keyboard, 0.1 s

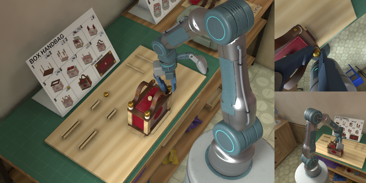R 142 1241 1072, 16 99 0, 99 -16 1, 21. Camera 1404, 0 76 65, 100 0 0

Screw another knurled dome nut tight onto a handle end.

> a1 s2 e11 x21
